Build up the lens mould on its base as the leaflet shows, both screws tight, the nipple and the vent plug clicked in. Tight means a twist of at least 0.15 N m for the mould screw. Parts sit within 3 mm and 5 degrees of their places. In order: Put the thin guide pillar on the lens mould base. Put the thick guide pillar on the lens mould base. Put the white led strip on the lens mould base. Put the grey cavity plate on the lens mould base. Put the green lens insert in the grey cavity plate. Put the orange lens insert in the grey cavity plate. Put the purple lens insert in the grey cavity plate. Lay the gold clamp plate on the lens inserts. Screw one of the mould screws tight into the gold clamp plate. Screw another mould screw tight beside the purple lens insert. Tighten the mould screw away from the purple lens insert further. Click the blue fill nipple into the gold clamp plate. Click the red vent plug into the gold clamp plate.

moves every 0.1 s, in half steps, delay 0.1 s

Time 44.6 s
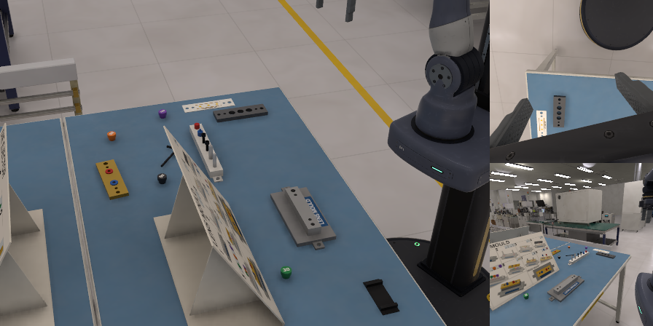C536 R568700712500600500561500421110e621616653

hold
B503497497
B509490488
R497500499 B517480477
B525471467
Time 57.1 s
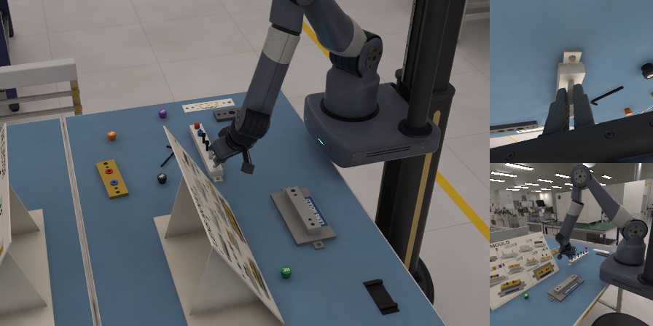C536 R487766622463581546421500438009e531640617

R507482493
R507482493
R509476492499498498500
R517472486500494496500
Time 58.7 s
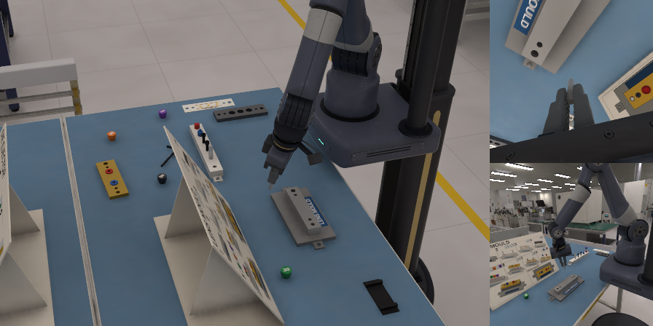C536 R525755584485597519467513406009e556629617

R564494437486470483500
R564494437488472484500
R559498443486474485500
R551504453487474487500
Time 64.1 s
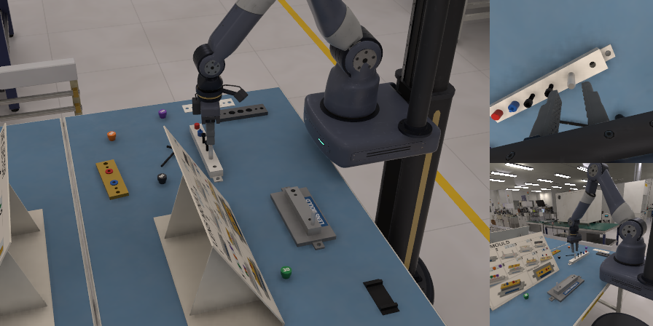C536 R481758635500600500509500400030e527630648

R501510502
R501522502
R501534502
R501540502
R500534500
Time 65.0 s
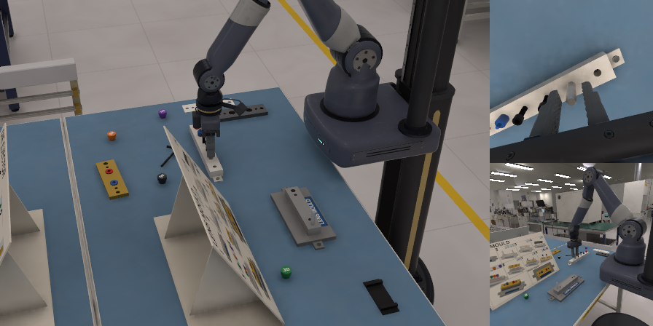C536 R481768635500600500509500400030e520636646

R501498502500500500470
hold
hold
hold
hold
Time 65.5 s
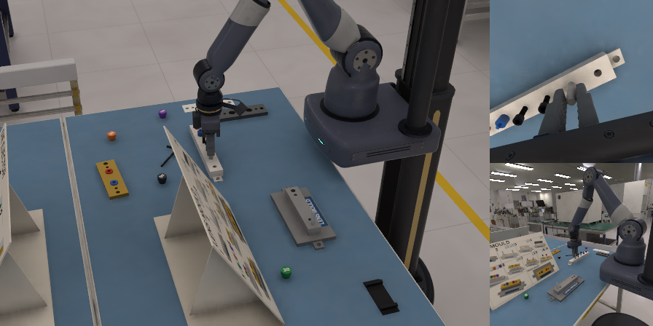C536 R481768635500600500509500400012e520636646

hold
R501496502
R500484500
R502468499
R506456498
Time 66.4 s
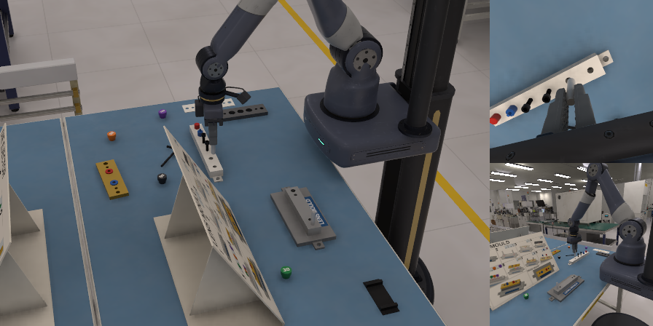C536 R486757632500600500511500401011e531628645

R580492444499492498500
R582494443499492498500
R583496444499492498500
R585496443500490500500
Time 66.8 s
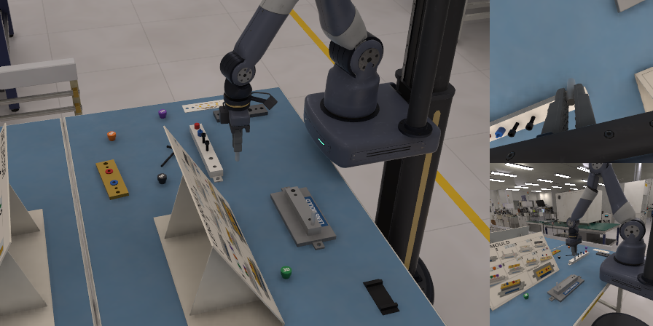C536 R504756619500600500517500401011e541624639

R582496443500490500500
R583496444499492498500
R583496444499492498500
R577500446497492499500
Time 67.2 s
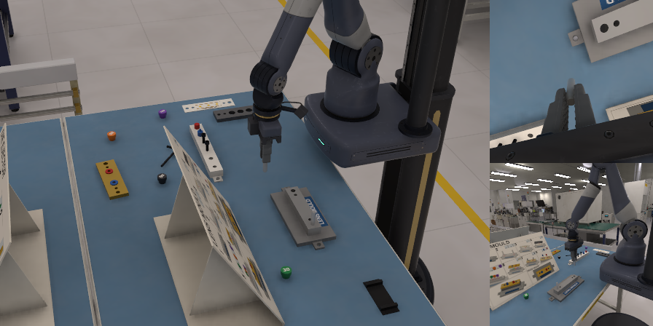C536 R522755606500600501523501403011e551622633

R567506452497492499500
R548512467499494498500
R529516482499496498500
R512512492
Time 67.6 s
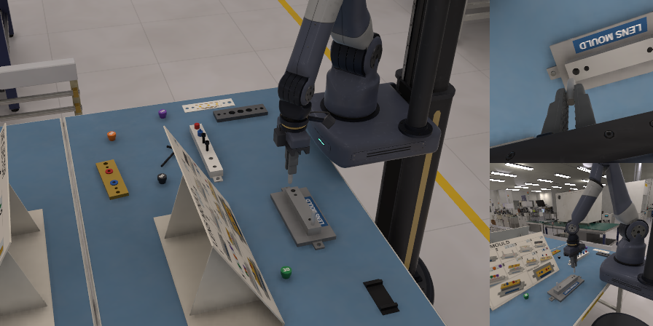C536 R534757597500600500528501404011e555623628

hold
hold
hold
R498508501
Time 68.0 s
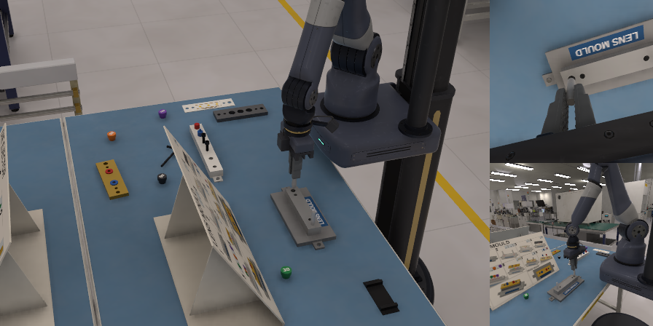C536 R535758596500600500529500404011e555624627

R497516502
R497516502
R498512501
R501514502
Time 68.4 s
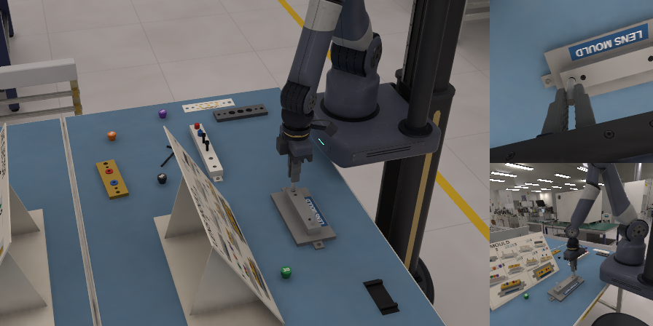C536 R535762596500600500529500404011e553626624

R501520502
R499522503
R499518503
R499510503
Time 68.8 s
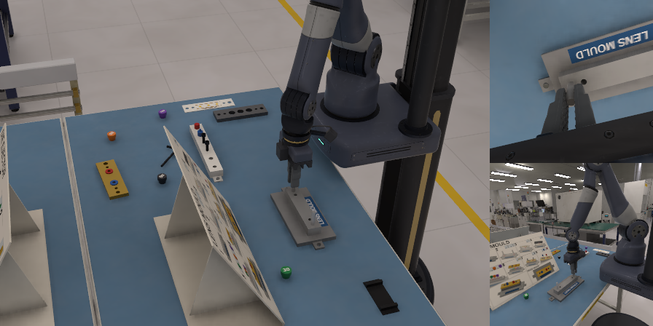C536 R535766596500600500529500404011e550628620

hold
hold
R499500503500500500511
hold
hold
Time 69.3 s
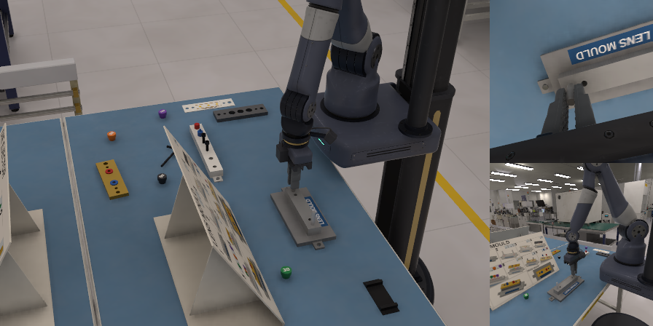C536 R535766596500600500529500404019e550629620

hold
R501488502
R501470502
R492460517500500500538
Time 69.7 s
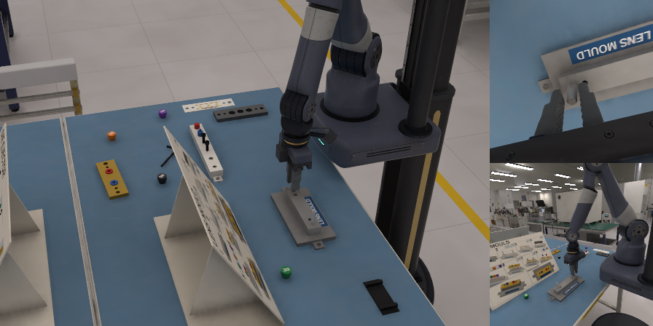C536 R535765596500600500529500404022e551627623

R476462548
R463476576
R457492592
R452504600
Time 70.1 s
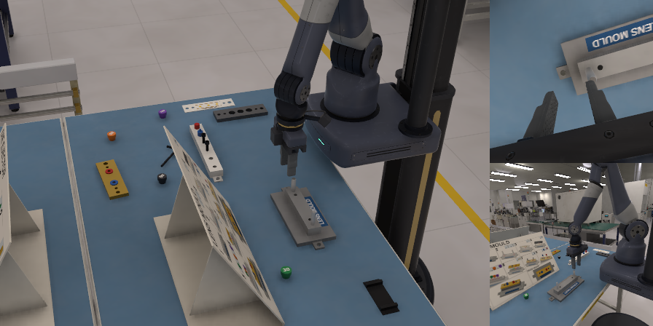C536 R529758608501600499529499404049e550622634

R452510602
R452510602
R451510601
R450512603
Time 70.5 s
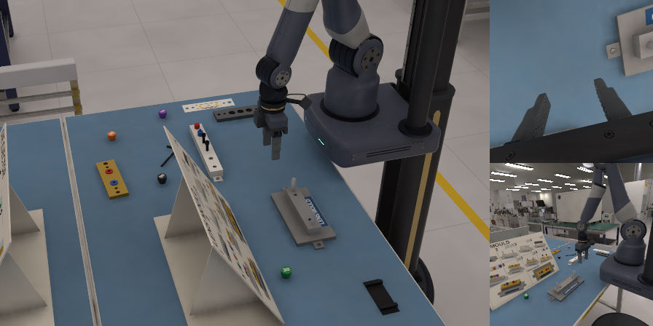C536 R519760629501600499529499404060e542622645

R452512602
R451512601
R451512601
R451512601
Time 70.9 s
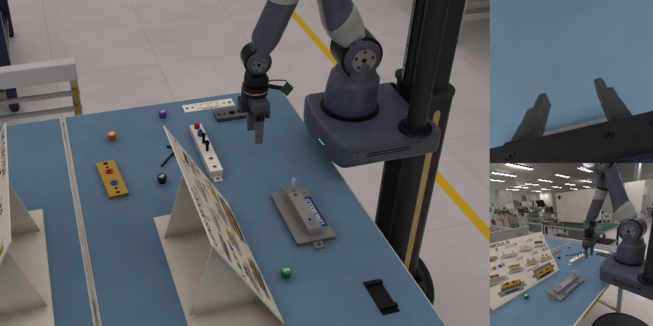C536 R508763651501600499529499404060e534625658

R449512602
R451512601
R452512602
R450512603
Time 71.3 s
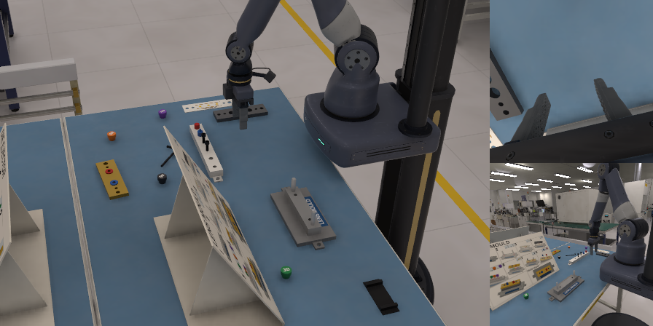C536 R498765673501600499529499404060e527629671

R451512601
R449512602
R449514602
R451516598
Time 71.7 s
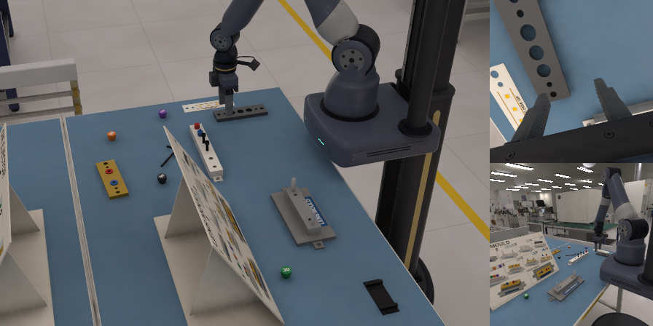C536 R487768695501600499529499404060e522635684

R455518593
R465520575
R476522548
R487518525
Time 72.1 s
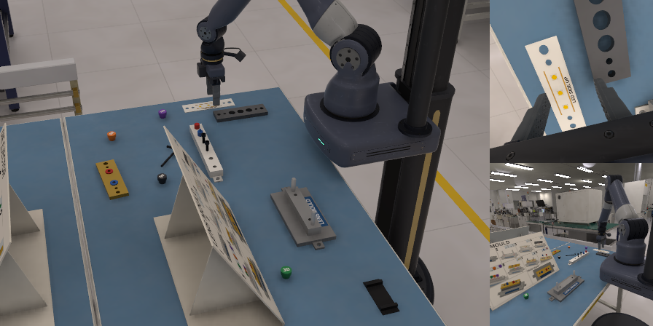C536 R479772713501600499529499404060e518643693

R497508509
hold
hold
hold
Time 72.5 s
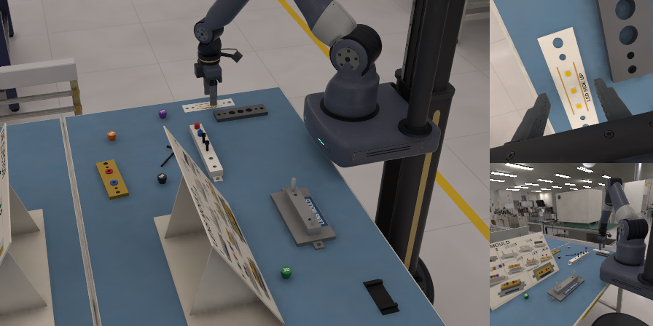C536 R478773716500600500529500404060e517644694

hold
R501500497
hold
hold
R502498499
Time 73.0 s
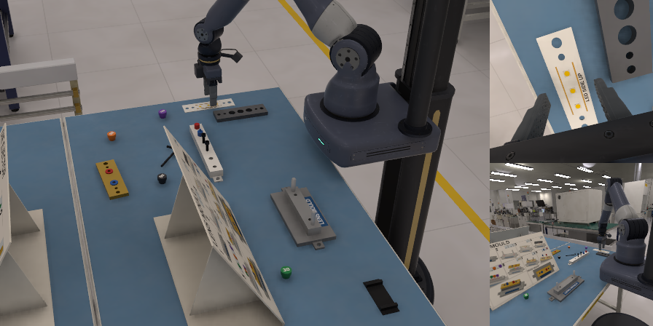C536 R478773715500600500529500404060e517644694

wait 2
R502514499
R503526501501500502500
R503526501
R502514499
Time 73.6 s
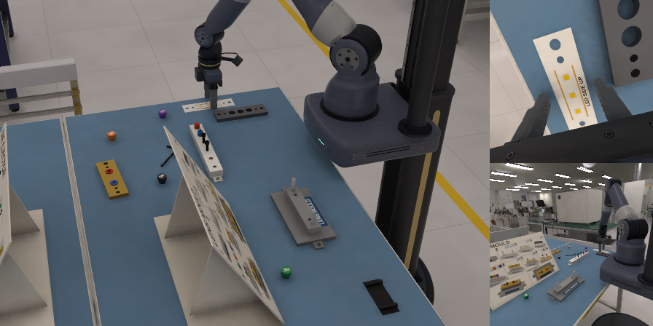C536 R478778715500600500529500404060e515646695

hold
hold
R502500499500500500460
R502500499500500500460
R500500500500500500460
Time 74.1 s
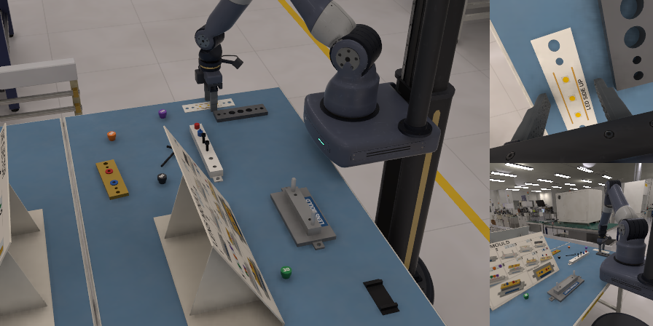C536 R478778715500600500529500404056e515647695

R501500502500500500460
R503500501500500500460
R502498499500500500490
R502496499500500500490
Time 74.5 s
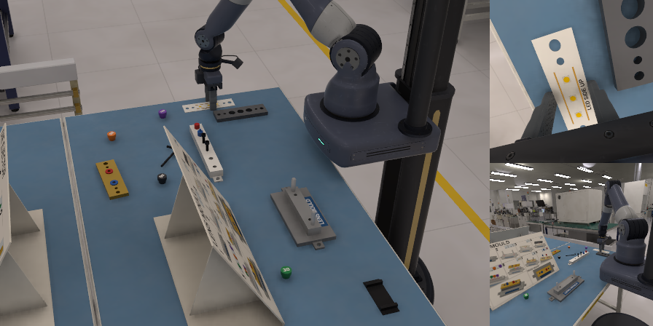C536 R478779715500600500529500404043e515647695

R505482492500498500490
R510468482500494500500
R521460455500484500500
R534462428500476500500
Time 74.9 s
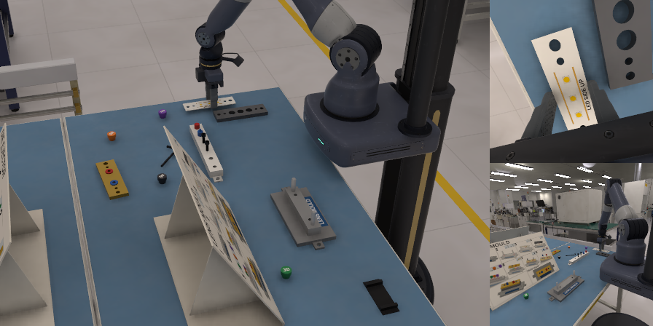C536 R479774712500600500532500405043e518642691

R543470408500470500500
R547478403500468500500
R548484400500466500500
R548486400499466498500
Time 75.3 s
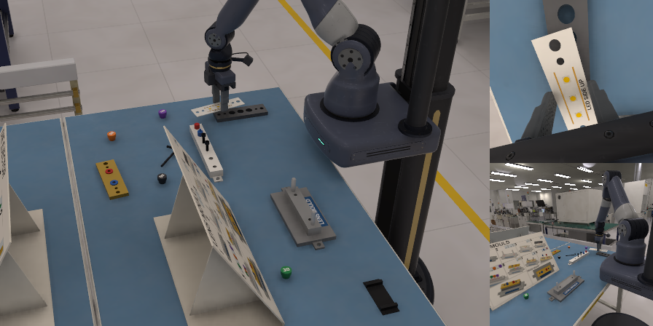C536 R488768692499600501553501415043e523633679

R548488400499466498500
R549488402497468499500
R549486399498466501500
R548486400500466500500
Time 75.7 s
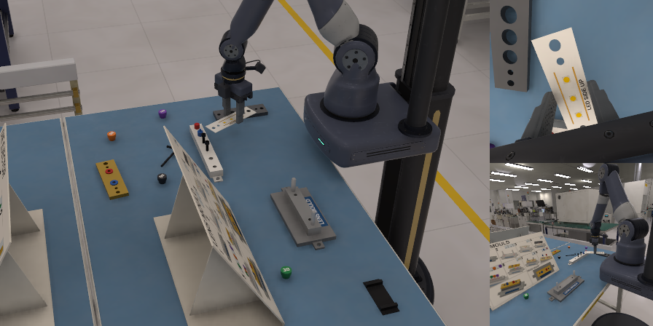C536 R499766670500600501572500431043e529628665

R548488400499468498500
R548488400497468499500
R548488400497466499500
R548488400497466499500
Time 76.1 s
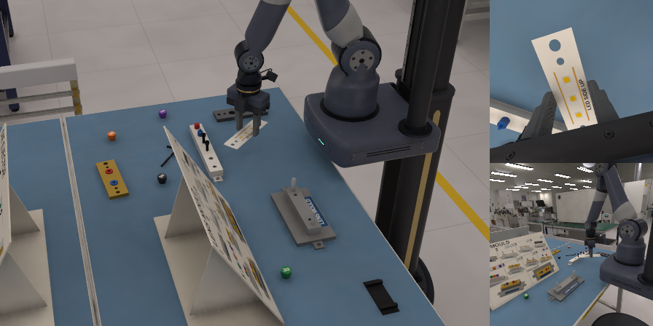C536 R509763649500600501587501451043e536624652

R546488401499468498500
R545488400499466498500
R546488397497466499500
R547486399497468499500
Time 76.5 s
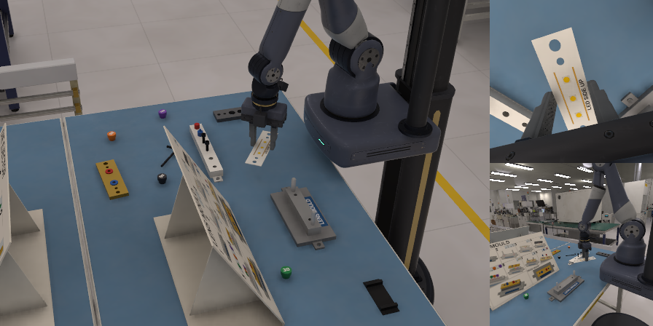C536 R519761627500600501597501475043e544623640

R548486400499468498500
R547488399499466498500
R545490400497466499500
R547490399497466499500
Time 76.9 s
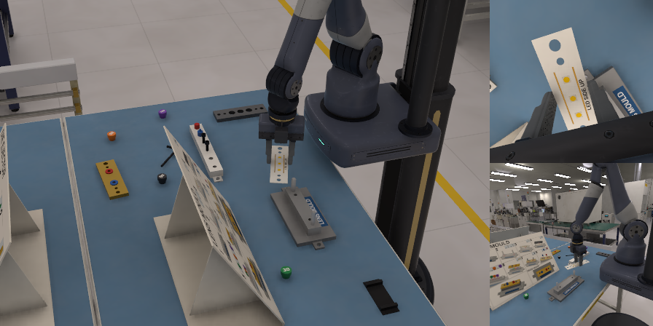C536 R529758605499600501600501500043e552623630

R544492403499468498500
R540498410499470498500
R529506434499476498500
R516512461499484498500
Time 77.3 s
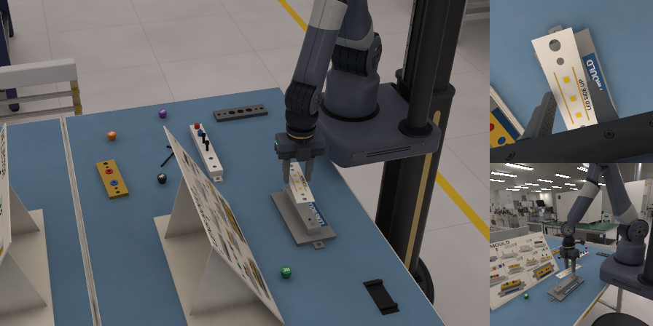C536 R538757585499600501597500524043e557626621

R505510482497492499500
R502504496
hold
hold
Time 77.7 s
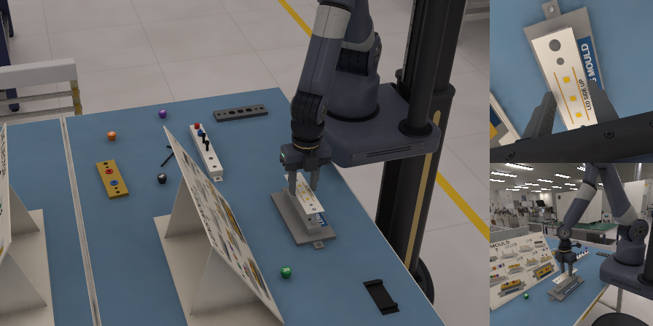C536 R539759581500600500596500529043e557627619

hold
hold
R498498504
hold
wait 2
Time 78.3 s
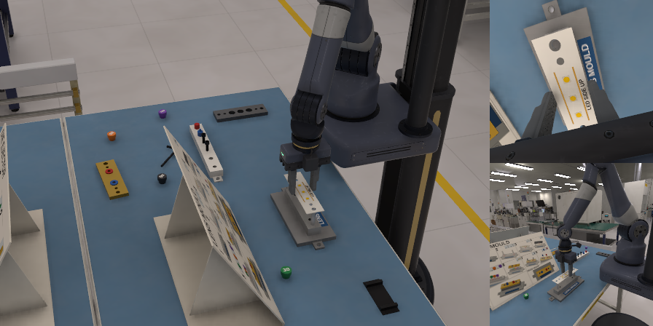C536 R539759582500600500596500529043e557627619

R499506503
R501512502
R501514502
R501512502
R499516503
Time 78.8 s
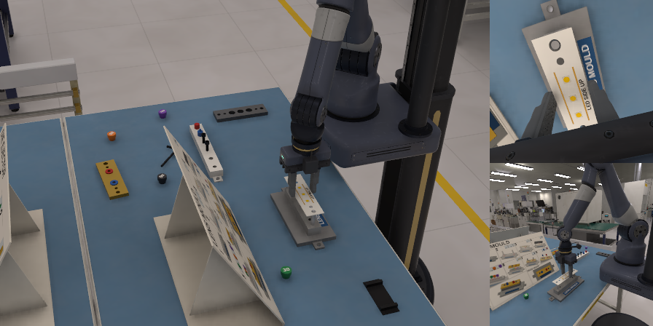C536 R539761581500600500596500529043e556628617

R499522503
R501528502
R501530502
R499526503
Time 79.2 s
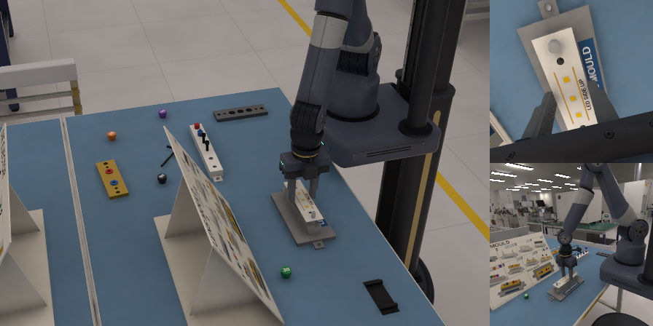C536 R539767581500600500596500529043e554632612

R499520503
hold
hold
hold
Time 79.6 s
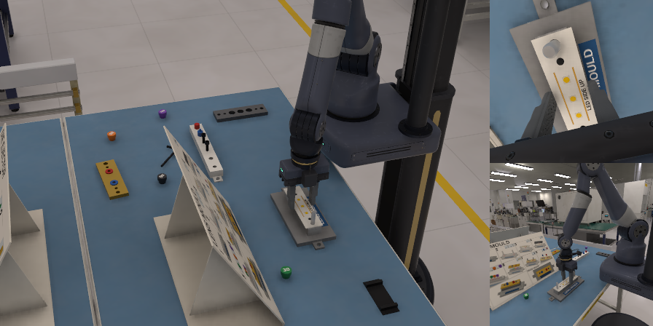C536 R539770582500600500596500529043e553634610

R501500502500500500511
hold
hold
hold
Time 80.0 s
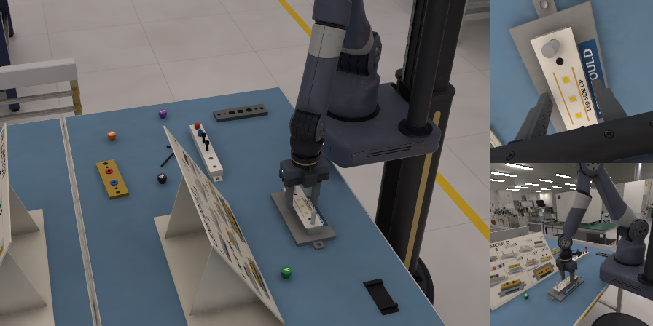C536 R539771581500600500596500529054e553634610

R499488503
R499470506
R492456524500508500510
R484448553500518500500
R475454580500528500500
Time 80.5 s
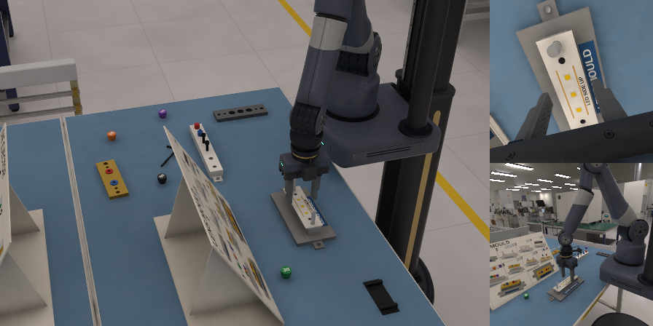C536 R538764585500600500597500525059e555627619

R470470598500534500500
R467488604500536500500
R468496606500538500500
R467500607503538501500
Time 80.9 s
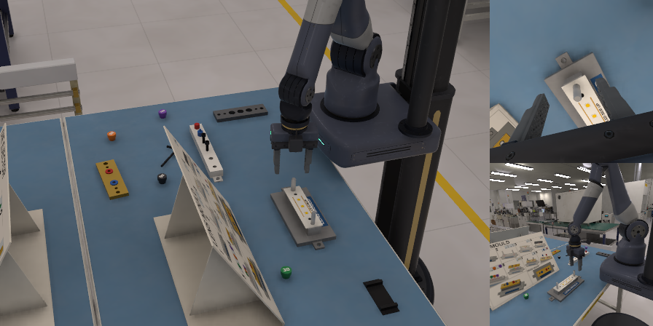C536 R532758606500600499600500500064e552622633

R466502610503538501500
R465502608501538502500
R468500609501538502500
R467500607501536502500
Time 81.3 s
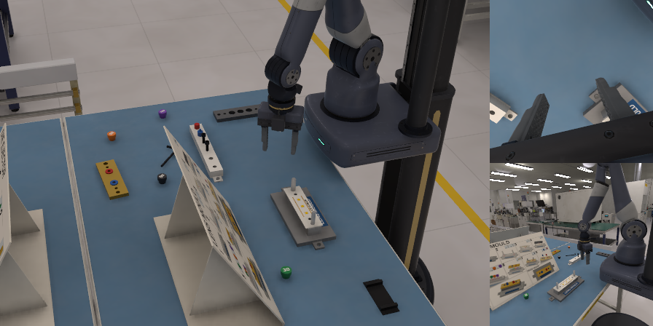C536 R525759629500600499596500471064e548620645

R466502610502538499500
R465502608502538499500
R465502608503538501500
R465502608503538501500
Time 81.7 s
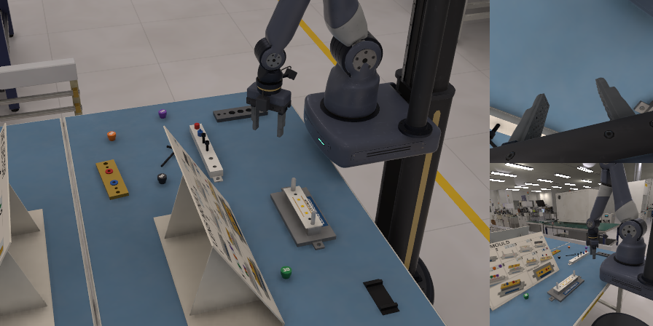C536 R518759652500600499584499445064e543620658

R465502608503538501500
R465502608503538501500
R466502610503538501500
R467506607503538501500
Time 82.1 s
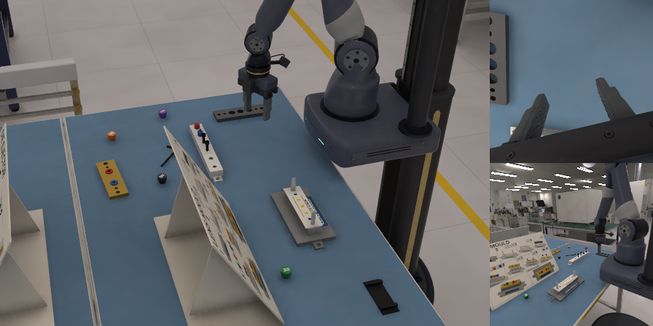C536 R511759675500600499565499424064e540622671

R467512604503538501500
R469524596502538499500
R474538581500534500500
R482546557501528502500
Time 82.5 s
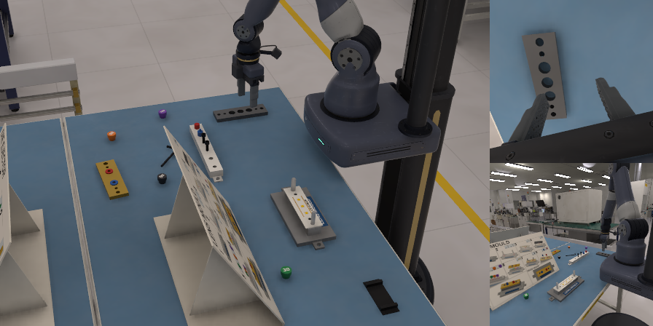C536 R505763697500600499541499409064e533628684

R489546531503520501500
R496532512503510501500
R499514503
R500502500500502500500
